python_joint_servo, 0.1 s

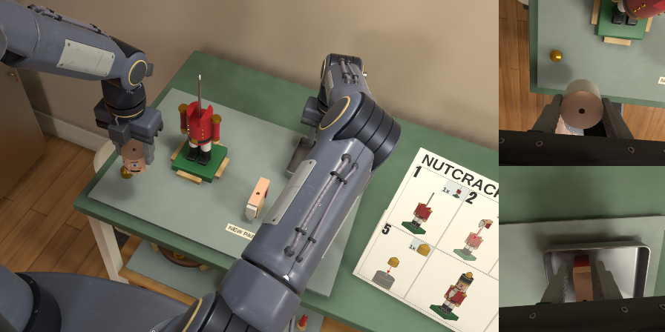R joints 13 66 10 49 -32 66 12, 647 -296 61, 0 0 -100, -14 -99 0, 35. L joints -47 40 -32 105 2 47 11, 426 65 169, 0 0 -100, -14 -99 0, 51. Torso joints 518. Base. Camera -113 -226 898, 61 7 -79, 21 -97 8
right.servo_j([0.231, 1.150, 0.172, 0.852, -0.560, 1.146, 0.216])
right.gripper.move(0.035)
left.servo_j([-0.822, 0.701, -0.559, 1.830, 0.028, 0.814, 0.195])
left.gripper.move(0.051)
torso.move(0.518)
base.move(0.000, 0.000, 0.000)

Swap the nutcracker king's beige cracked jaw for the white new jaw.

right.servo_j([0.231, 1.149, 0.173, 0.853, -0.560, 1.146, 0.216])
right.gripper.move(0.040)
left.gripper.move(0.041)
